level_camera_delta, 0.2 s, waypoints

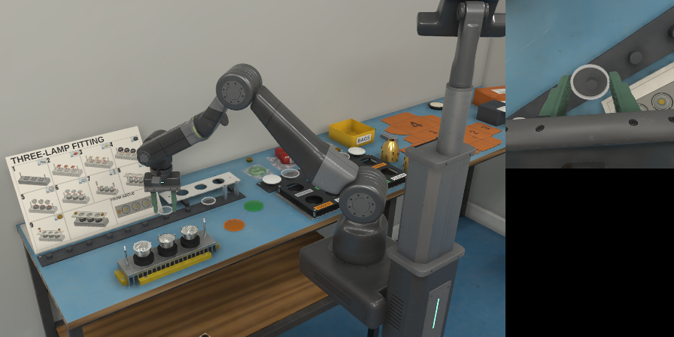R -287 914 1496, 0 100 0, -100 0 -7, 47. Base. Camera 975, 0 46 89, 100 1 0

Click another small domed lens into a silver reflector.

R510477443500500500490 B500500500
